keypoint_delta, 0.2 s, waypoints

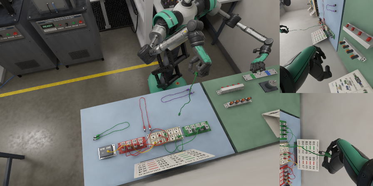R 244 601 410, -39 75 -54, 80 -1 -60, 3, tips 18 35 106, 19 60 108, 6 45 62, -10 43 56, -22 42 50. L 853 931 651, 23 51 -83, 97 -2 26, 15, tips 17 -26 106, 17 -68 108, 6 -43 74, -10 -40 66, -21 -39 59. Base. Camera 2021, -3 88 47, 100 3 0

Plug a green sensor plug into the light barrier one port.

R502498502504501498496502503t500505499i500495498m500499501r500500500l501499501 L501500502497500499505500501t500501500i500500500m500500499r500500500l500500499 B500500499
